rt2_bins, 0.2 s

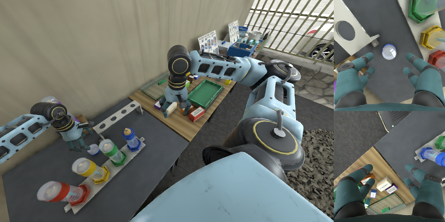R 342 -280 264, 0 0 -100, 44 90 0, 68, tips 18 -42 131, 19 42 131, -19 42 131, -19 -42 131. L 560 105 119, -1 0 -100, -92 39 1, 66, tips 18 41 131, 19 -41 131, -19 -41 131, -19 41 131. Base. Camera 114 -50 633, 51 -41 -76, -63 -78 0

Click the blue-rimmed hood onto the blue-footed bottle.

0 128 128 128 128 128 128 100 128 128 128 128 128 128 128 128 128 128 128 128 129 129 113 127 129 138 104 128 128 128 128 128 128 128 128 128 128 128 128 128 128 128
